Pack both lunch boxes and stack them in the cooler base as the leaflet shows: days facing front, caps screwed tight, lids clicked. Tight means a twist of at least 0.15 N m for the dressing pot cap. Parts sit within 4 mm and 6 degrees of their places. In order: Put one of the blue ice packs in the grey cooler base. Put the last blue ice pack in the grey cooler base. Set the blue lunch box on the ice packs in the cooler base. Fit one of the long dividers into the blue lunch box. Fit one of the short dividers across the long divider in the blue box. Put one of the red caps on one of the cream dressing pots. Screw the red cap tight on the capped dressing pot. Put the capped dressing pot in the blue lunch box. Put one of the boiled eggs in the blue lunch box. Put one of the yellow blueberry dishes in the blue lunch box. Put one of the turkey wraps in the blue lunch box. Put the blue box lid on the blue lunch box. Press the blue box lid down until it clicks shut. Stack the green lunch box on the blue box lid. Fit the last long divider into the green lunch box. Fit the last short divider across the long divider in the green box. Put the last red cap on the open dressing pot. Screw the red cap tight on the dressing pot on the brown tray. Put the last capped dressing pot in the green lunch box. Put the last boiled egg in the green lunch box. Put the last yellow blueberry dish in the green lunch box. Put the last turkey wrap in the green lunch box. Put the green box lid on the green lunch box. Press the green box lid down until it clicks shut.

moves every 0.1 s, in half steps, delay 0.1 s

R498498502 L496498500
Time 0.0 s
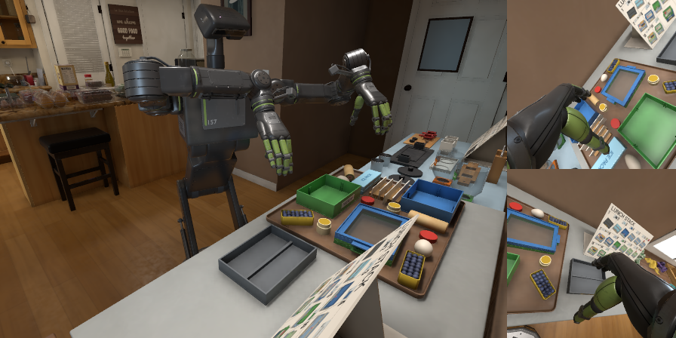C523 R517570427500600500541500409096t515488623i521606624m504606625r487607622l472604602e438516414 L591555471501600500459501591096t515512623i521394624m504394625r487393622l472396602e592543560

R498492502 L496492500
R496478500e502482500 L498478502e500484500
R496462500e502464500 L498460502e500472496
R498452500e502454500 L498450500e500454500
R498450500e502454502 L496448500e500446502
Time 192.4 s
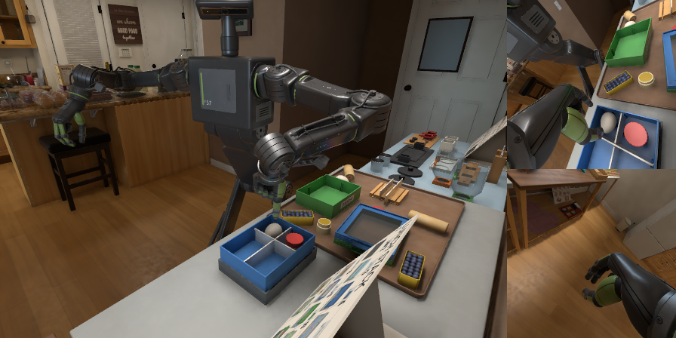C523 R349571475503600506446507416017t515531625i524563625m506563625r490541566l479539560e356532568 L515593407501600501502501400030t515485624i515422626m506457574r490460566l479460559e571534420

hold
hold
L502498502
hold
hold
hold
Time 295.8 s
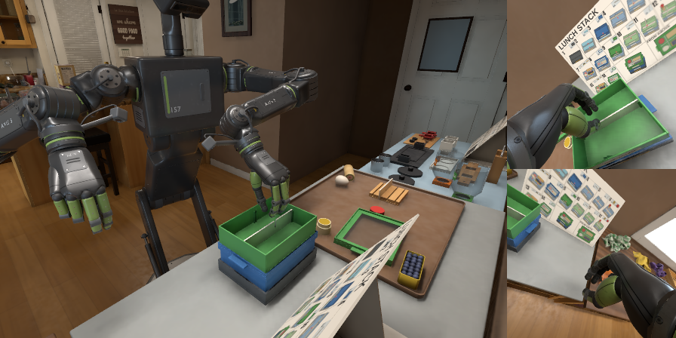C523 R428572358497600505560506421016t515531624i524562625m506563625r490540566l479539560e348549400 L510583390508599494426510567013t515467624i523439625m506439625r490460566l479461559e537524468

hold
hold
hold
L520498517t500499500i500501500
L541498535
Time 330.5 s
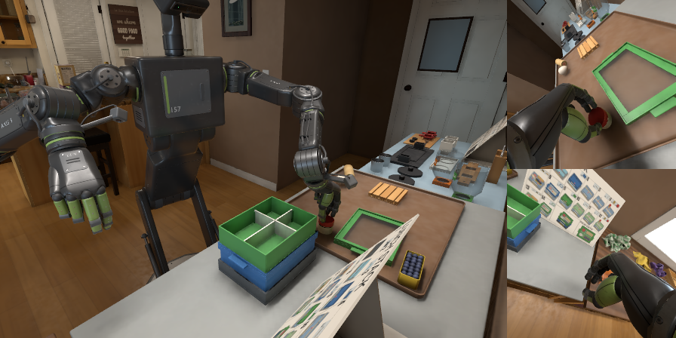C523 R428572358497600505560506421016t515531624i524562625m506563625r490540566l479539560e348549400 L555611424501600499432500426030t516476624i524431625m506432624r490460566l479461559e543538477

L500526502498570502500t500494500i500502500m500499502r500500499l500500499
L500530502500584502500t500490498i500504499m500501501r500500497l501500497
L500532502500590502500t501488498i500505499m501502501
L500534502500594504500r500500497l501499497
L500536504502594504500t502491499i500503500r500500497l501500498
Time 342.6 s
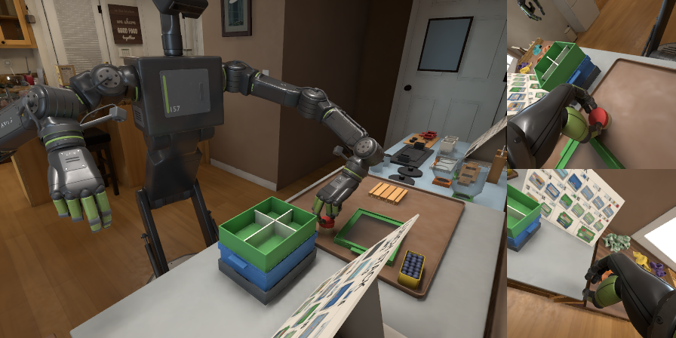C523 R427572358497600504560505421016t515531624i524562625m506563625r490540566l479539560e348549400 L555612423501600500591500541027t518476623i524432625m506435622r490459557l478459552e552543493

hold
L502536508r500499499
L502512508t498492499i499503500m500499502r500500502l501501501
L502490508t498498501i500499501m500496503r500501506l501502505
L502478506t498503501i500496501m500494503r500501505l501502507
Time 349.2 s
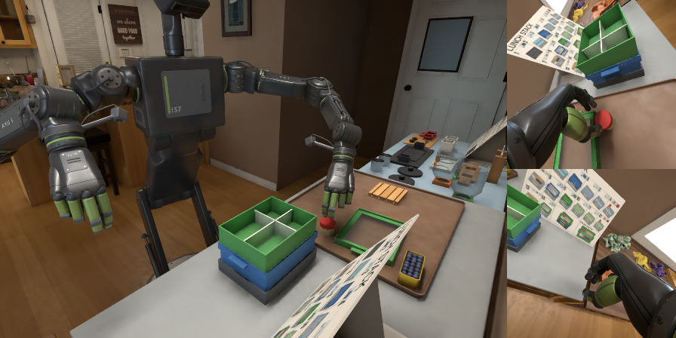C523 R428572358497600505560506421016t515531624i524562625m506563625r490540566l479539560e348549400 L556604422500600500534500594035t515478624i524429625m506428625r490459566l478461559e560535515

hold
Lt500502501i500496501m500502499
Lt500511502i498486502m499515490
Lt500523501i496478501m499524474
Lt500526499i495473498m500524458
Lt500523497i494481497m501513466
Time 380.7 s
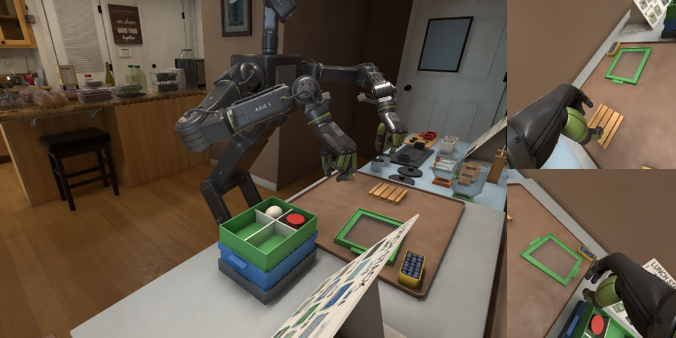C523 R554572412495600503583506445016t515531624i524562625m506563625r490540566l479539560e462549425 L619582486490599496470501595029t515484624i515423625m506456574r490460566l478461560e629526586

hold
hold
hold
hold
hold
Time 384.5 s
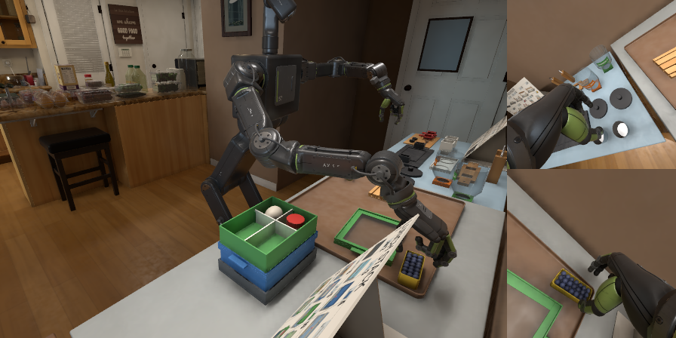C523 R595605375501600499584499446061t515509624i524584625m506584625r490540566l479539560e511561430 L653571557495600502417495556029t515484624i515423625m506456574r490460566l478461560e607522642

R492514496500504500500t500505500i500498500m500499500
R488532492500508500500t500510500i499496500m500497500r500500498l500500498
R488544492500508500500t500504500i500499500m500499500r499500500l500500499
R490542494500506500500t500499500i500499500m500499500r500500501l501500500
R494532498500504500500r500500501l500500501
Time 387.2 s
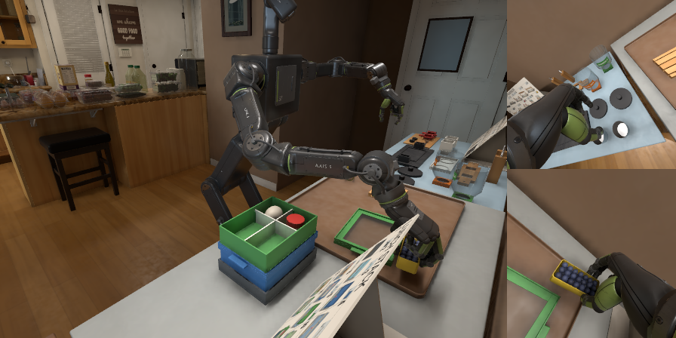C523 R588603374500600498580499441037t515520624i524571625m507572625r490540560l479540554e506563429 L653571557495600502417495556029t515484624i515423625m506456574r490460566l478461560e607522642

R414428512498504504500e415478480
R410434513498502504500
R408440515498502504500r500501499l500501498
R406444515498504504500
R402448513498504504500
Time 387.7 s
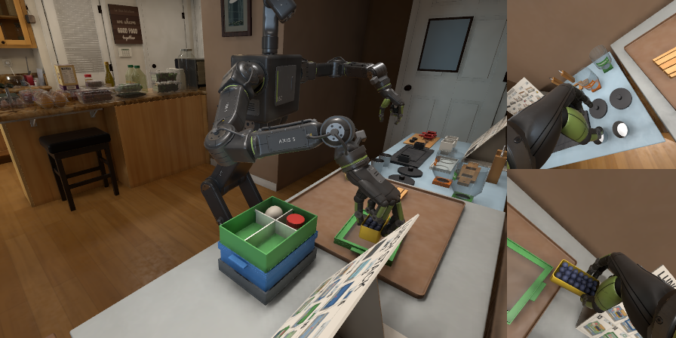C523 R564585377497600494579499438037t515520624i524571625m506572625r490541557l478541552e481557425 L653571557495600502417495556029t515484624i515423625m506456574r490460566l478461560e607522642

R398454513498504504500r499501499
R396458515498504504500
R410468513498502504500
R434478510498502504500e428384512
R452486509e452346513
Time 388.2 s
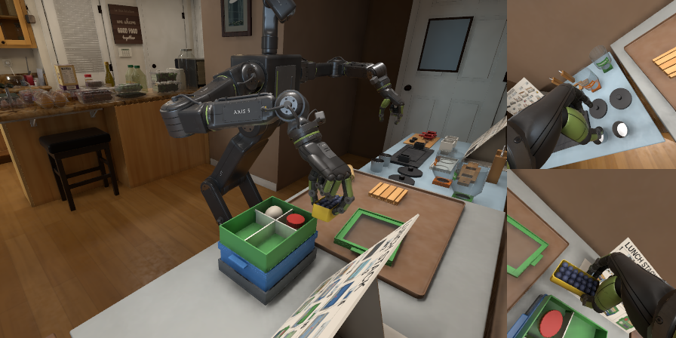C523 R539575381494599491577499436037t515520624i524571625m506572625r490542556l478542551e454539426 L652571557495600502417495556029t515484624i515423625m506456574r490460566l478461560e607522642

R460486509500500502500
R460486511500500502500e495352524
R440486512498502502500e489378540
R412486513496504502500e476396555
R392492515496506504500
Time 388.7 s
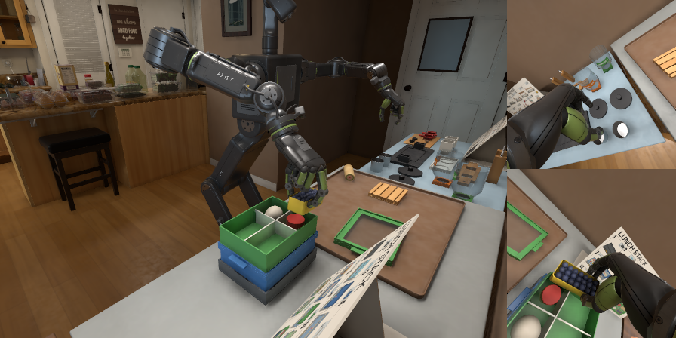C523 R525572383491599489576500435037t515520624i524571625m506572625r490542556l478542551e447500433 L653572557495600502417495556029t515484624i515423625m506456574r490460566l478461560e607522641

R389500517496504504500
R401510517498504504500
R420512514498504504500
R442510510t503522495r500501499
R464508507
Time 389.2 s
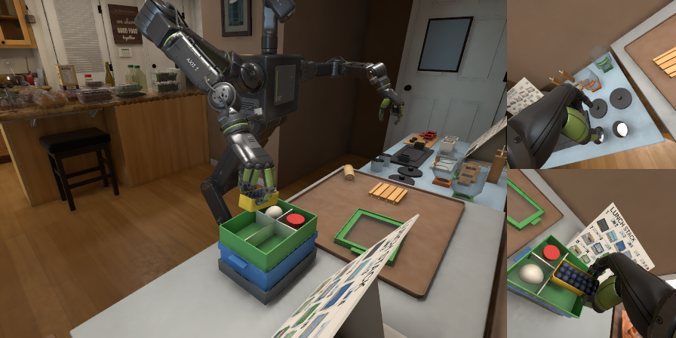C523 R498574386488598486573499432037t515520624i524571625m506572625r490542556l478542551e439483448 L653571557495600502417495556029t515484624i515423625m506456574r490460566l478461560e607522641

R482504503500500502500
hold
R498498502500500502500
L500498502
hold
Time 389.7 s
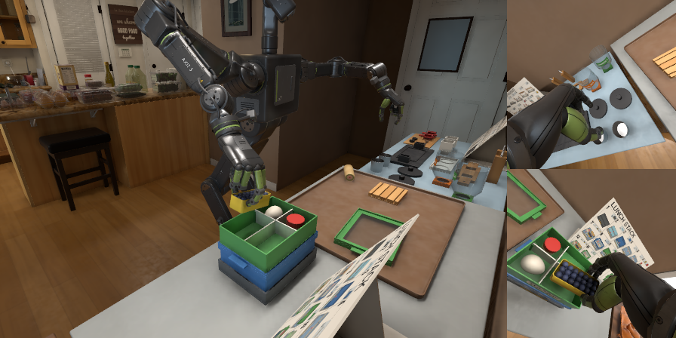C523 R495575387487598486573500432037t516520624i524571625m506572625r490543556l478542551e438482450 L653571557495600502417495556029t515484624i515423625m506456574r490460566l478461560e607522641

hold
hold
R502498500
hold
R500498502
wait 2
R496512494500502504500
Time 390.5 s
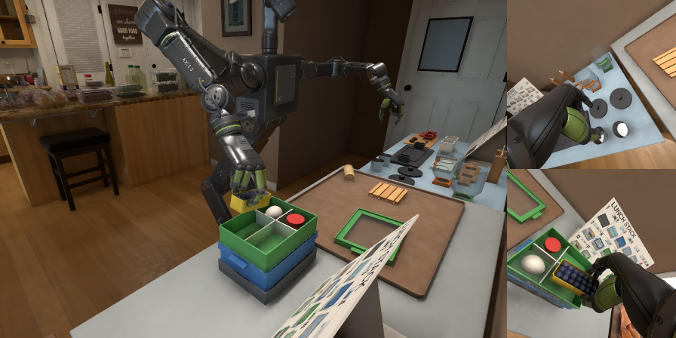C523 R495575387487598486573500432037t516520624i524571625m506572625r490543556l478542551e438482450 L653571557495600502417495556029t515484624i515423625m506456574r490460566l478461560e607522642

R492530488500502506500
R494544492500502504500
R498550498
R500550500
R500548502
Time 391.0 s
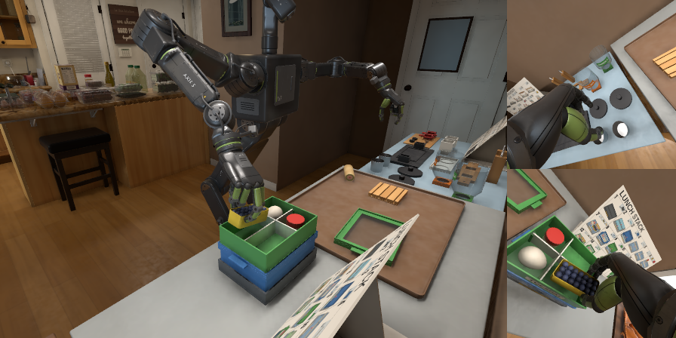C523 R494585385483598486572502431037t516520624i524571625m506572625r490543556l478542551e437490445 L653571557495600502417495556029t515484624i515423625m506456574r490460566l478461560e607522642

R500532502
R500516502
hold
hold
R498500502
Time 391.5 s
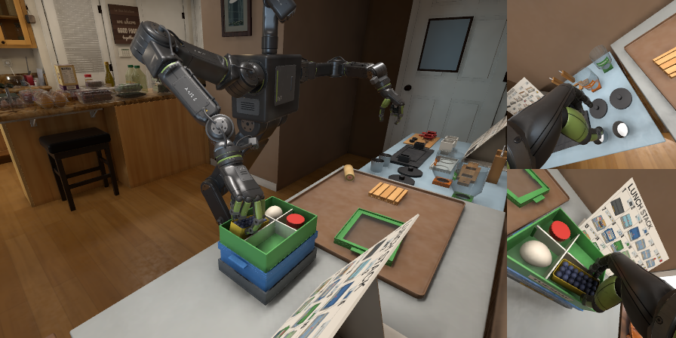C523 R494592385483598486572502431036t516520624i524572625m506572625r490543556l478542551e436497443 L653571557495600502417495556029t515484624i515423625m506456574r490460566l478461560e607522642

hold
Rt501516497i499491499m500492498
Rt500506499i500497499m500497499
R498498504t500499500i500501500m500501500
Rt500497500i500502500m500502500
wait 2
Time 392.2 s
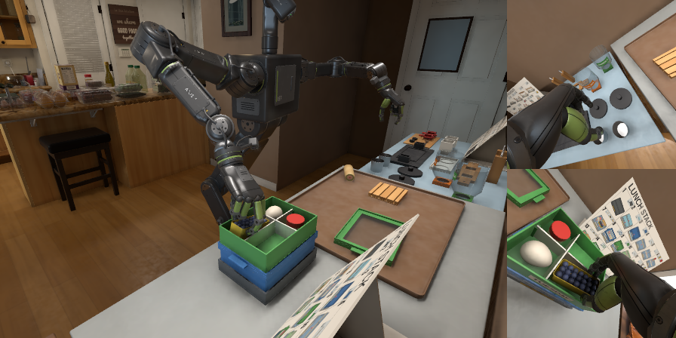C523 R494592385483598486572502431039t516521624i524575626m506575626r490543556l478542551e436497442 L653571557495600502417495556029t515484624i515423625m506456574r490460566l478461560e607522642

hold
Rt501496500
R498496502t501495500i500499499
hold
R496494502t501495500
R496490504t500494501m499499499
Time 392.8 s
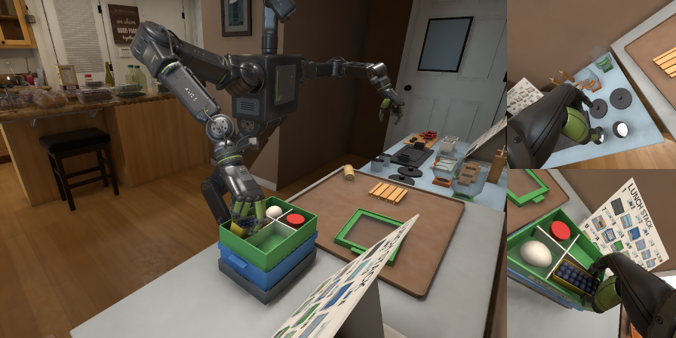C523 R494592385483598486572502431040t516520624i524575625m506575626r490543556l478542551e436497442 L653571557495600502417495556029t515484624i515423625m506456574r490460566l478461560e607522642

R498484504
R498468504t499493501m500499500
R498454504
R500456502t500499500m500501500r500499501l500499501
R500468500t500503500i500501501m500501500r500499502
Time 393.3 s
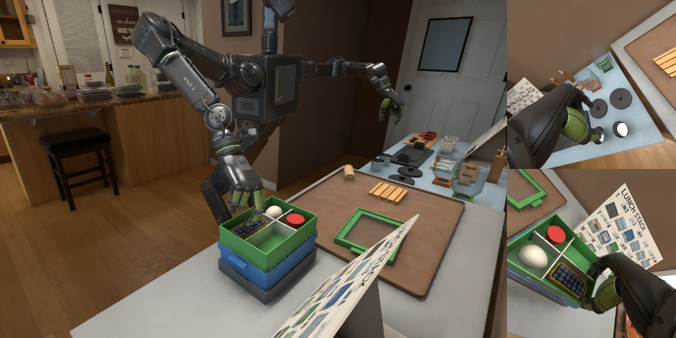C523 R494584385483598486572502431046t516514625i524575625m506574625r490543556l478542551e436491445 L653571557495600502417495556029t515484624i515423625m506456574r490460566l478461560e607522641

R500482500t499504500r500499505l501498505
Rt499504500r500499504l501499504
Rr500499507l501499506
hold
R502498502t500495500i499505500m500506500r500499504l500499503
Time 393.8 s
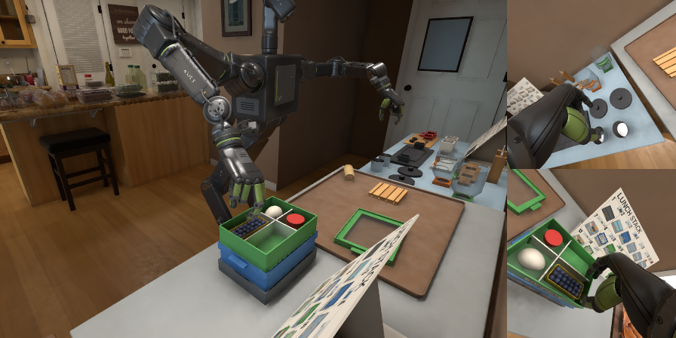C523 R494581385483598486572502431042t515518625i524576626m506575625r490541563l479539557e438488446 L653571557495600502417495556029t515484624i515423625m506456574r490460566l478461560e607522642

R522498511500498500500t500492500i499508500m500508500r500500502
R545500521500496498500r500500501l500500501
R569500532500494496500
R585500538500492496500
R593500545502490496500
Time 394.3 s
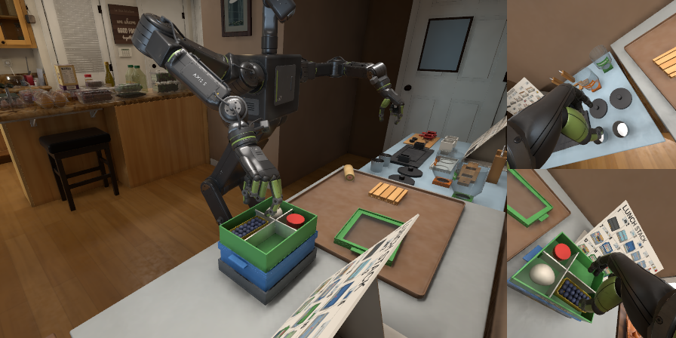C523 R506582390486598486575501433058t515511625i523583626m506583625r490540566l478539559e437492444 L653571557495600502417495556029t515484624i515423625m506456574r490460566l478461560e607522642

R595500547502490496500
R593502547500490494500
R593504549500492494500
R591504553500492494500
R588506555500490496500
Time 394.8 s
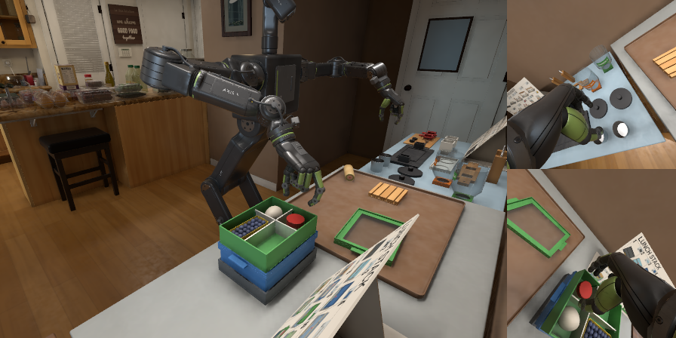C523 R532583403491599486580499440058t515510625i523583626m506583625r490540566l478539559e442510433 L653571557495600502417495556029t515484624i515423625m506456574r490460566l478461560e607522642

R586506557500490496500
R584508560502490494500
R580510564502490494500
R578510568500490496500
R574510572500490496500
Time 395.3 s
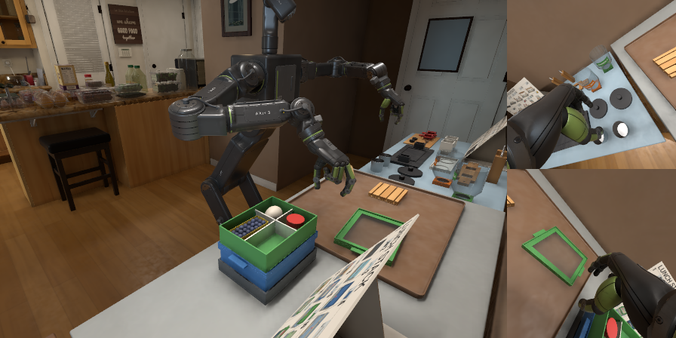C523 R556586420497599487585496448058t515510625i523583626m506583625r490540566l478539559e458540425 L653571557495600502417495556029t515484624i515423625m506456574r490460566l478461560e607522642

R570512574502490494500
R564514578502490494500e578556506
R560514582500490496500
R556514586502490496500
R554516588502490494500
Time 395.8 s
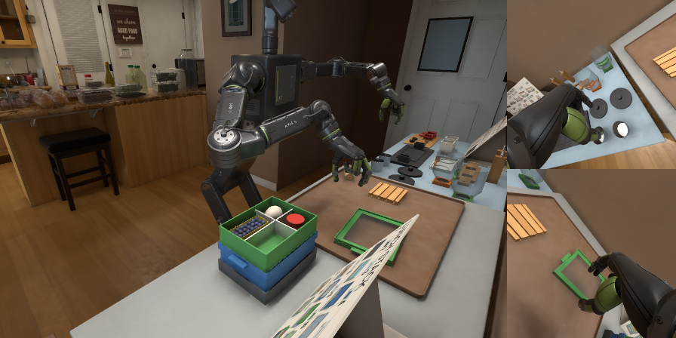C523 R575590441502599488589493456058t515510625i523583626m506583625r490540566l478539559e481559426 L653571558495600502417495556029t515484624i515423625m506456574r490460566l478461560e607522642

R547516589502492494500
R543518591502492496500
R539518593502490496500
R535518595502490494500
R531520597502490494500e557532544
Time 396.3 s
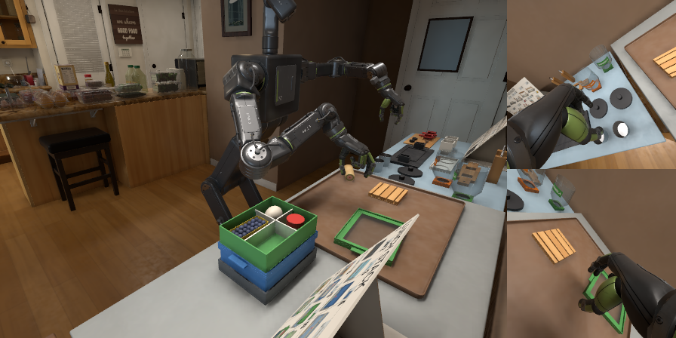C523 R588595467507599490593490464058t515510625i523583626m506583625r490540566l478539559e501572435 L653571558495600502417495556029t515484624i515423625m506456574r490460566l478461560e607522642

R527522597502492496500e555528546
R525520597504492496500
R525522597504490496500
R523524597502490496500
R521522595502492496500
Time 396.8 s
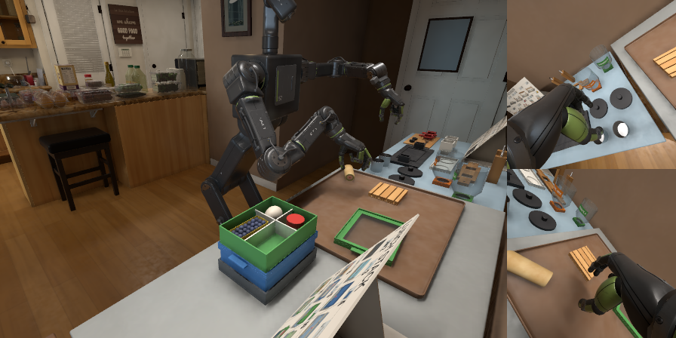C523 R596602494511599493595488472058t515510625i523583626m506583625r490540566l478539559e516581450 L653571558495600502417495556029t515484624i515423625m506456574r490460566l478461560e607522642

R518518583502494496500e535516549
R514516564502494496500
R509510542
R503504526502498498500
R500502512
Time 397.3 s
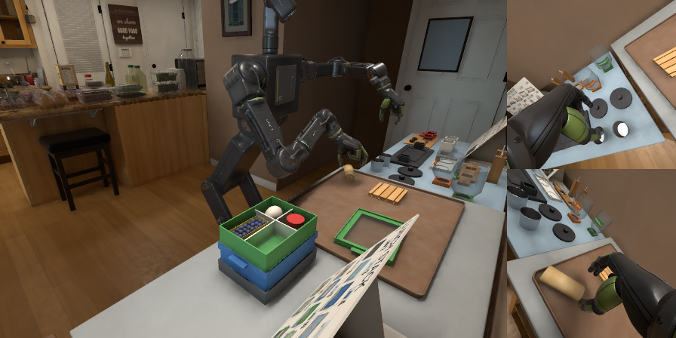C523 R601606512513599495596486476058t515510625i523583626m506583625r490540566l478539559e524585462 L653571558495600502417495556029t515484624i515423625m506456574r490460566l478461560e607522641

hold
hold
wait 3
R496498498
hold
hold
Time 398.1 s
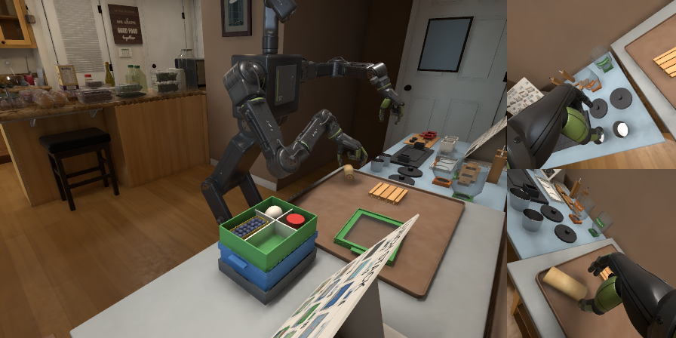C523 R601607513514599495596485476058t515510625i523583626m506583625r490540566l478539559e524586463 L653571558495600502417495556029t515484624i515423625m506456574r490460566l478461560e607522641

hold
R500516502t500504500m500499500
R504536504502500500500t500509499i500498499m500497499r500500499l501500499
R502548504t500503500i500500499m500499500r500499500l501500500
R500546502t500507500i500497500m500496500r500500499l500500499
R498534500t500496500i500499500m500500501r500500501l500500501
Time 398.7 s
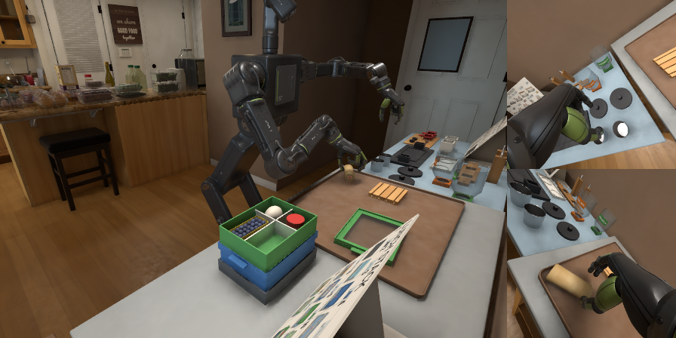C523 R601614514513599496596486476050t515516624i523582625m506581625r490540565l479539559e522587464 L653571558495600502417495556029t515484624i515423625m506456574r490460566l478461560e607522641

R498518500
R498508498
hold
hold
hold
